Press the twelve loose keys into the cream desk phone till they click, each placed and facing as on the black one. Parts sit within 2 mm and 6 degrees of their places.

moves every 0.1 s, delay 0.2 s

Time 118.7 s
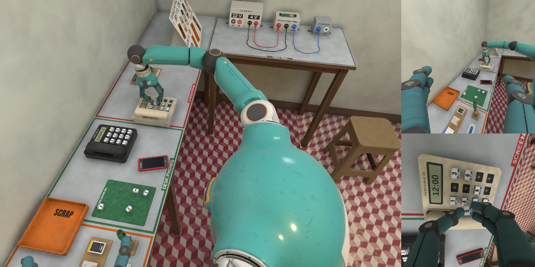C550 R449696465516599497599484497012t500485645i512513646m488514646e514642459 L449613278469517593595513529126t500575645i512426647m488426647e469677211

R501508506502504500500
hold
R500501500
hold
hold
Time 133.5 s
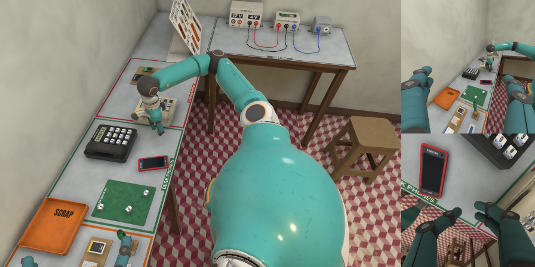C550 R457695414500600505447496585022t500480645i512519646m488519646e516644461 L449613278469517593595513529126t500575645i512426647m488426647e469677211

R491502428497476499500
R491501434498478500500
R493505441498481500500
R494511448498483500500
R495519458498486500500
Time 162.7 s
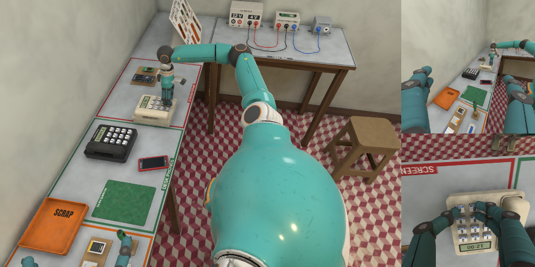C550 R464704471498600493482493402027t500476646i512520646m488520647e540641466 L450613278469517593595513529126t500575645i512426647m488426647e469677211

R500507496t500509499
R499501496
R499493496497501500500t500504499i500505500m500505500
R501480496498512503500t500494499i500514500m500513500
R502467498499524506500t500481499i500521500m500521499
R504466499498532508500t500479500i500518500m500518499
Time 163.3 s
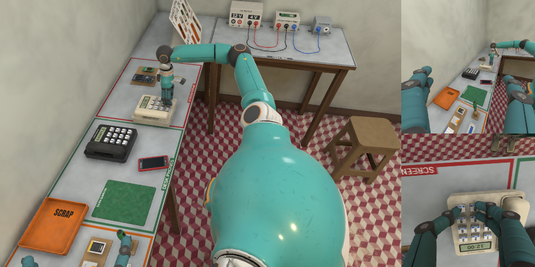C550 R464703471499600492481492402026t500478646i512521646m488521647e539641466 L449613278469517593595513529126t500575645i512426647m488426647e469677211

R504471500496537510500t500485500
R504479500494540510500m500505500
R504485500492543511500
R504492500489545512500
R505497500487543512500
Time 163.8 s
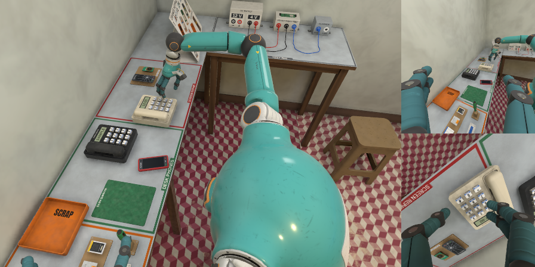C550 R466687470479598494431481430068t500457645i512542647m488542646e552629465 L449613278469517593595513529126t500575645i512426647m488426647e469677211

R504500500490529508500
R501500500494514504500
R500501500496507502500
R501501500497506502500
R501500500498506502500
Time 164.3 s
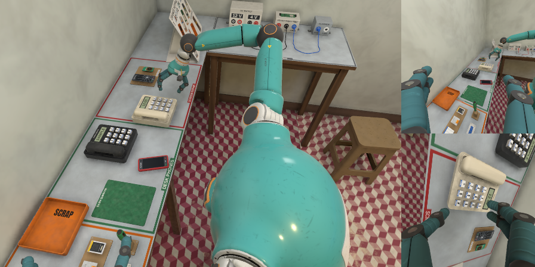C550 R467685470460592496409460487070t500456645i512543647m488543647e563618460 L449613278469517593595513529126t500575645i512426647m488426647e469677211

R501500500498506502500
R501500501497506502500
R502500501497507502500e502492496
R501500500497507502500e499484492
R500500499497506502500e495481491
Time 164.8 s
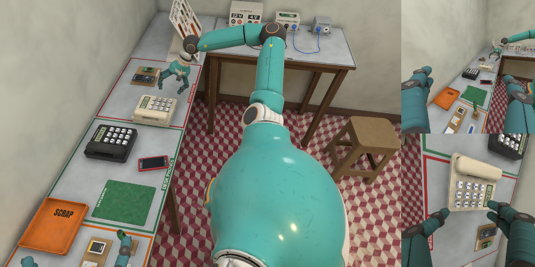C550 R467685470456590496410456500070t500456645i512543647m488543647e565616459 L449613278469517593595513529126t500575645i512426647m488426647e469677211

R499500499497506502500e495484492
R499499499497506502500
R501501499497506502500e497489493
R501500500496507503500e496485491
R502501499489519507500
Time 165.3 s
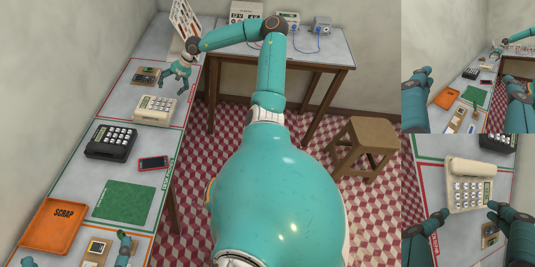C550 R468685470453588496413453514070t500456645i512543647m488543647e563608455 L449613278469517593595513529126t500575645i512426647m488426647e469677211

R503500499480533511500
R505501500475538513500e501481485
R505501500473538514500e508492493
R504501500472534514500e515504501
R504500500471531514500e520512505
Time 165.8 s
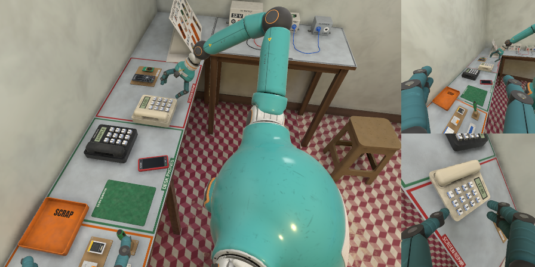C550 R469685470439579498437452561070t500456645i512543647m488543647e562598448 L449613278469517593595513529126t500575645i512426647m488426647e469677211

R504501500473527512500e521516506
R503501500474523511500e521518507
R502501499480517509500
R501501499487511506500
R500501499493505503500
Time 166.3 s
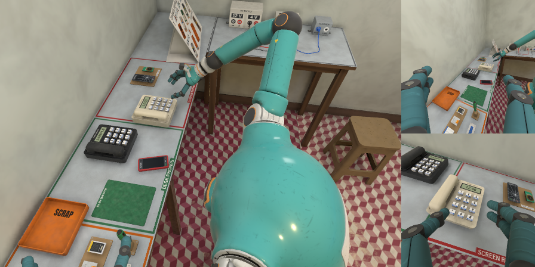C550 R471685470421562501491488599070t500456645i512543647m488543647e573603450 L449613278469517593595513529126t500575645i512426647m488426647e469677211

hold
hold
R500499500500500500500
hold
hold
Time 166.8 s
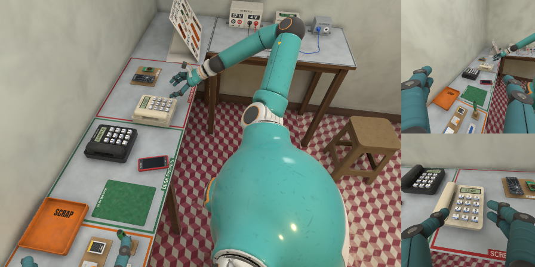C550 R471685470418557501501500600070t500456645i512543647m488543647e576607451 L449613278469517593595513529126t500575645i512426647m488426647e469677211

hold
hold
hold
hold
hold
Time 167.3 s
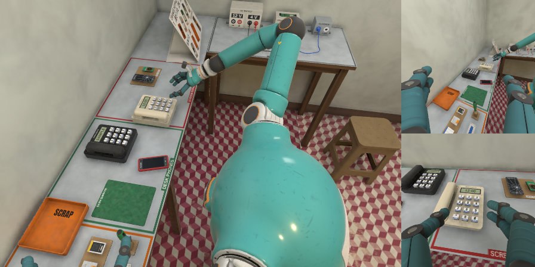C550 R471685470418557501502500600070t500456645i512543647m488543647e576607451 L449613278469517593595513529126t500575645i512426647m488426647e469677211

hold
hold
hold
hold
hold
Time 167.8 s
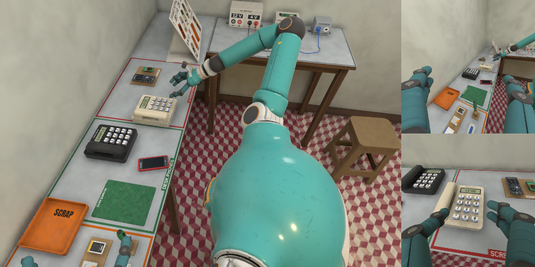C550 R471685470418557501502500600070t500456645i512543647m488543647e576607451 L449613278469517593595513529126t500575645i512426647m488426647e469677211

done
